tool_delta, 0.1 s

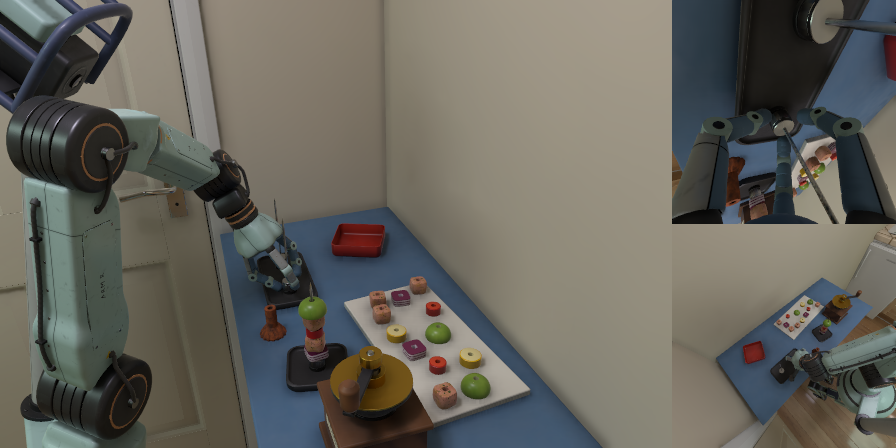R -125 571 929, 45 89 0, 89 -45 -1, 34, tips 0 -25 146, 22 13 147, -22 12 147. Base. Camera 605, -2 44 90, 100 5 0

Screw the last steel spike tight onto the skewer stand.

R499501500500522457501t500500500i500500500m499500500 B500500500
